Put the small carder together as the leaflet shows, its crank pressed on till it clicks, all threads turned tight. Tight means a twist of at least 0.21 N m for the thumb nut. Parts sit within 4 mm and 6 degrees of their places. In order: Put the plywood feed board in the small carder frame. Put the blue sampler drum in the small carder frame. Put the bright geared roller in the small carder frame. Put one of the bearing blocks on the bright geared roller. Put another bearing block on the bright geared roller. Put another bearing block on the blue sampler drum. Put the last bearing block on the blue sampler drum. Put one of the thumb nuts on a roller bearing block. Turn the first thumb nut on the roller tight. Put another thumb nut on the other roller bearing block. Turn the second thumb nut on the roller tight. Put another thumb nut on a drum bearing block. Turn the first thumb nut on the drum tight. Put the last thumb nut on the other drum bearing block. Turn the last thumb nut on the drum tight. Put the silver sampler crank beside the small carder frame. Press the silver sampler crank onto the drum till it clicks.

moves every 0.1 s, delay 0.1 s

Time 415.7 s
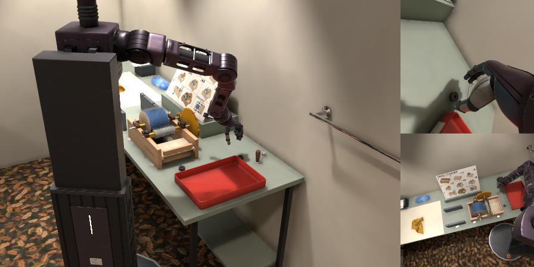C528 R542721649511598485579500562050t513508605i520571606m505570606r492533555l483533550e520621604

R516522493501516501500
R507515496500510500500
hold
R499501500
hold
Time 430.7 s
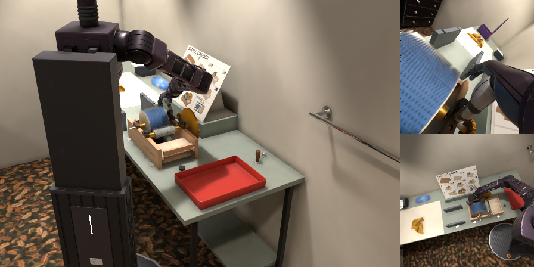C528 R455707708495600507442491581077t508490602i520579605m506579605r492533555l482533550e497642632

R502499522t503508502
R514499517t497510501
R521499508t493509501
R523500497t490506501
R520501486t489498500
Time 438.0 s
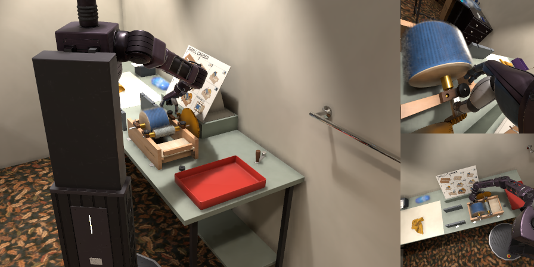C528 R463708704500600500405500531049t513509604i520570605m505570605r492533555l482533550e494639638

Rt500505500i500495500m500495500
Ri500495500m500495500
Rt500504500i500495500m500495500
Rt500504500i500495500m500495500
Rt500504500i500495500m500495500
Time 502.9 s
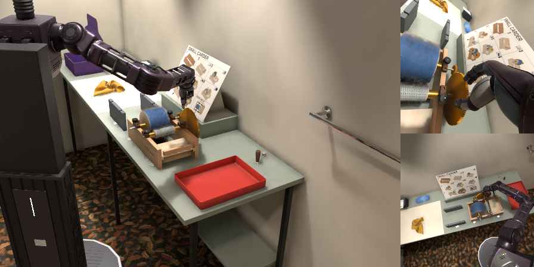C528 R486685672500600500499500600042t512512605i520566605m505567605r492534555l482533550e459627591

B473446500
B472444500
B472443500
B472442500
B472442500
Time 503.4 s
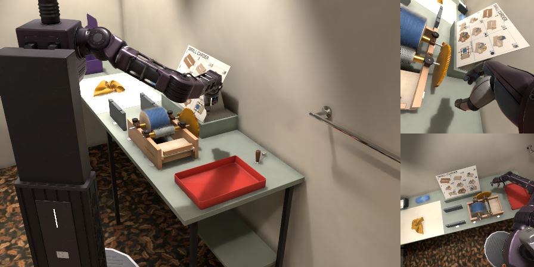C528 R514685655500600500499500600042t512512605i520566605m505567605r492534555l482533550e487627574

B473444500
B473446500
B475450500
B478455499
B480459499
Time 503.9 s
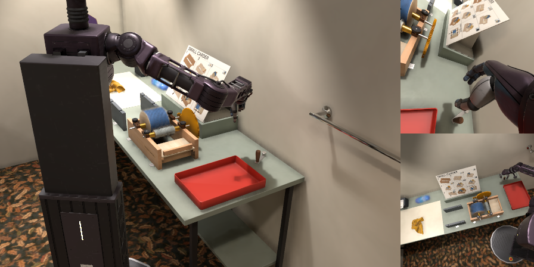C528 R541685639500600500499500600042t512512605i520566605m505567605r492534555l482533550e513627559

B483465500
B486472500
B490479500
B493487500
B497494500
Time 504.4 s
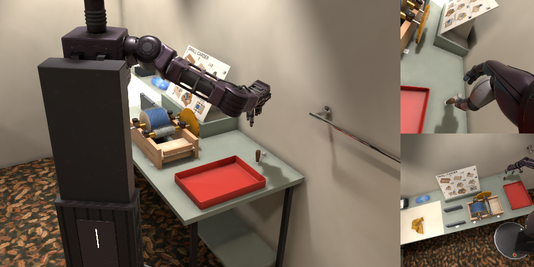C528 R554685632500600500499500600042t512512605i520566605m505567605r492534555l482533550e526627551

hold
hold
hold
hold
hold
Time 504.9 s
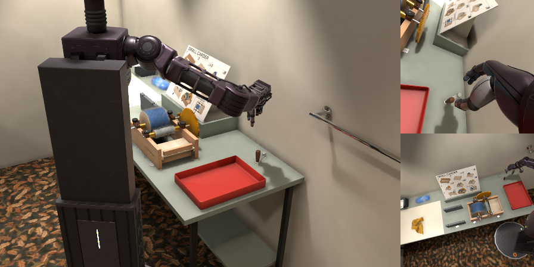C528 R554685632500600500499500600042t512512605i520566605m505567605r492534555l482533550e526627551

hold
hold
hold
R499503500e500504501
R499510500e500510501
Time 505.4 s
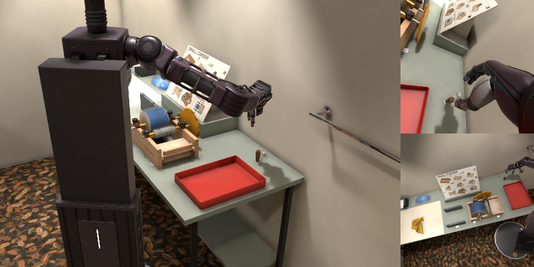C528 R554685632500600500499500600042t512512605i520566605m505567605r492534555l482533550e526628551

R499517500e500517501
R499523501e500522502
R499526501e500524502
R499526501e500524501
R499523500e500524500
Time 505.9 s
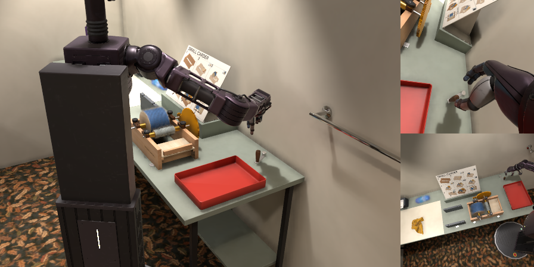C528 R554696632500600500499500600042t512512605i520566605m505567605r492534555l482533550e526638552

R499523500e500524500
R499523500e500524501
R499522500e500524501
R498522501e500524501
R498522501e500523501
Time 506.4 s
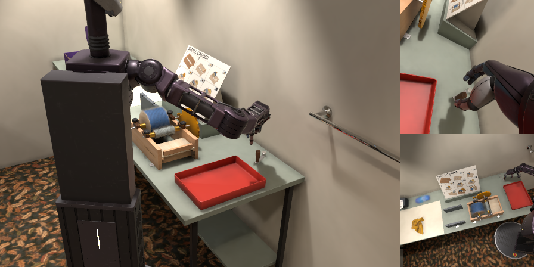C528 R554708632500600500499500600042t512512605i520566605m505567605r492534555l482533550e526650551

R499522500e500522501
R499517500e501520500
R499510500e501515499
hold
hold
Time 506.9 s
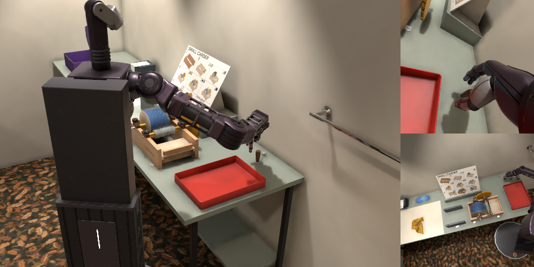C528 R554715632500600500499500600042t512512605i520566605m505567605r492534555l482533550e526658551

hold
hold
R500499501i500501500
R504496505t500498500i500502500m500502500
R511494511
R521501519i500502500
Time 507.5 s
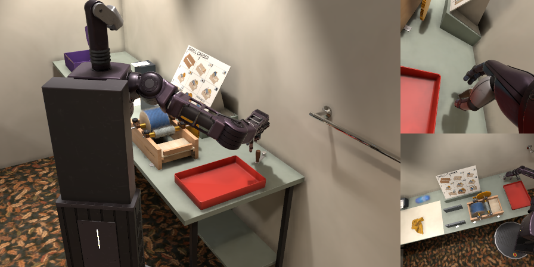C528 R555714633500600500499500600044t512511605i520567605m505567605r492534555l482533550e527657553

R528509524
R524515520
R514516512
R504511504
hold
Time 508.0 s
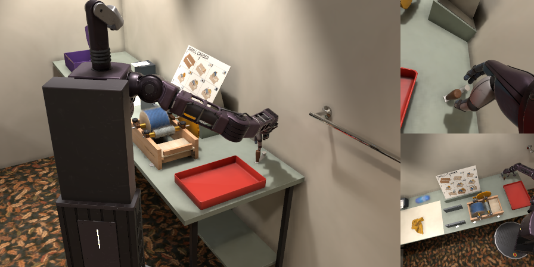C528 R565719641500600500499500600046t512510605i520569605m505568605r492534555l482533550e529659567

hold
hold
hold
R498505500t500505500i500495500m500495500
R498509500500501500500
R498514500i500495500m500495500
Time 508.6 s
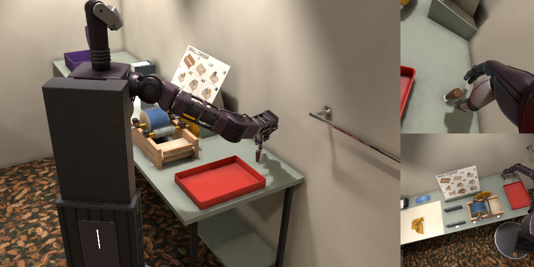C528 R565721641500600500499500600042t512512605i520567605m505566605r492534555l482533550e528660567

R499515500500502500500t500505500i500495500m500495500
R498515500t500505500i500496500m500495500
R499512500i500496500m500495500
R499508500t500505500i500496500m500495500
R499505500t500505500i500496500m500495500
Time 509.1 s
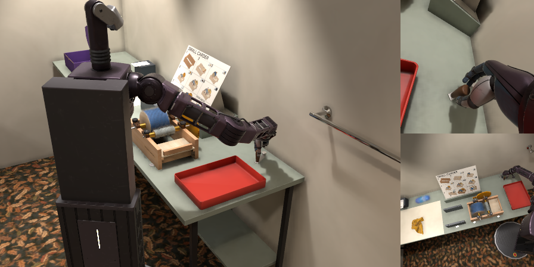C528 R565728641500600500501500600028t512519605i520560605m505559605r492534555l482533550e526664570

Rt500505500i500496500m500495500
R499500500t500501500i500496500m500495500
Ri500496501m500495500
Ri500496500m500499499
Ri500495500
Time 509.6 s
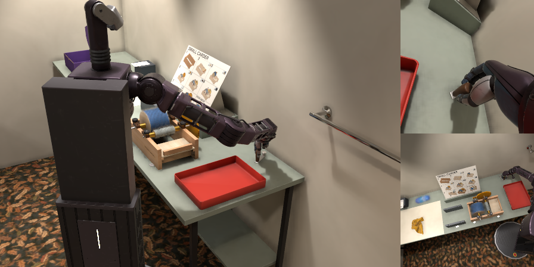C528 R565729641500600500501500600019t513522605i520554606m505552606r492534555l482533550e526665570

Ri500493500m500501500
Rt500505499i500498500m500498500
Rt501512497i499496498m500495499r500500499l500500499
Rt501515496i499496497m499494498r500500498l501500498
R499499499i499494497
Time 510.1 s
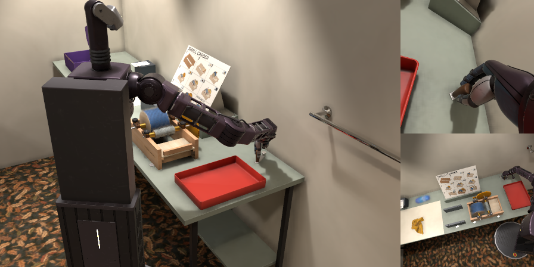C528 R565729641500600500501500600016t512523605i520551606m506552605r492534554l482533549e526665570

Rt502515496m499494498r500500498l501500498
Rt502514496i499493498m500494497r500500498l500500498
Rr500500498
Rr500500498l500500498
hold
R499497500t501513496r500500498l500501498
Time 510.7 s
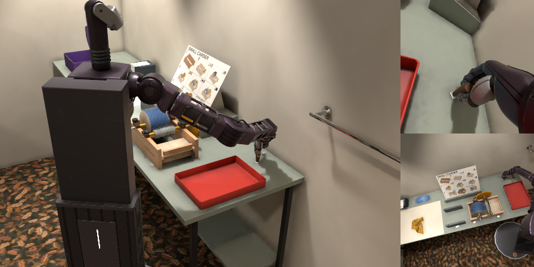C528 R565729641500600500501500600015t513524604i520552605m505552605r492534551l482533546e526665570

R498493500
R497484500
R494472501r500501498l500501498
R482465502
R462465504t501515496i498491497m500493497
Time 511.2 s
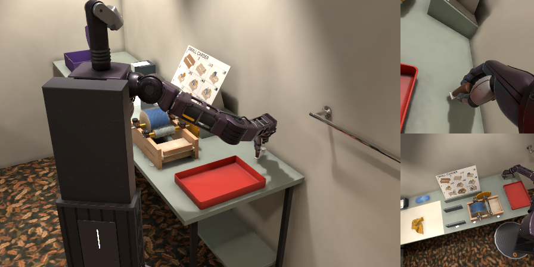C528 R563720641500600500501500600015t513524604i520552605m505552605r492535548l482535543e529659565

R447475504500504500500t501517495m500492497r500501499
R443488504500510500500t502519494i498490496m500491496
R445500504500516501500
R447507504500520501500
R449510503500523501500
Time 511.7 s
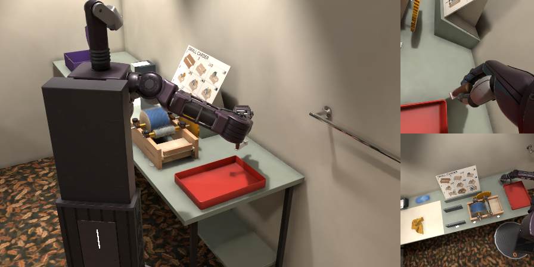C528 R537715643500600499520501598015t512524604i520551605m506552605r492536547l482535543e528657555

R451513502500524501500e474548499
R454515502501523500500
R457517502501523500500
R465516502500519500500
R475515502500513500500
